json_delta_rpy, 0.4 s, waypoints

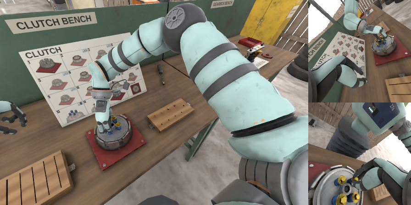R 435 -44 127, 0 0 -100, -86 51 0, 10, tips 13 26 105, 20 47 106, 5 51 106. L 477 178 221, 0 -1 -100, -61 79 -1, 5, tips 13 -27 105, 13 -52 106, 6 -37 62. Base. Head -29 41. Camera 118 -38 551, 60 -37 -71, -48 -87 5

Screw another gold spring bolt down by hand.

{"right": {"position": {"x": 0.7, "y": 0.1, "z": -0.9}, "rotation": {"roll": 0.2, "pitch": -0.5, "yaw": -22.6}, "grip": 0.00, "thumb": {"thumb_x": 0.9, "thumb_y": 11.2, "thumb_z": -3.1}, "index": {"index_x": -0.9, "index_y": -5.3, "index_z": -1.7}, "middle": {"middle_x": 0.0, "middle_y": -6.5, "middle_z": -2.4}}, "left": {"position": {"x": -0.1, "y": -1.3, "z": 0.4}, "rotation": {"roll": 0.1, "pitch": 0.0, "yaw": 0.0}, "thumb": {"thumb_x": 0.0, "thumb_y": -0.4, "thumb_z": 0.1}, "index": {"index_x": -0.3, "index_y": -0.5, "index_z": -0.1}, "middle": {"middle_x": -0.1, "middle_y": 0.0, "middle_z": -0.3}}, "base": {"forward": 0.0, "left": -0.1, "turn_left": 0.0}}
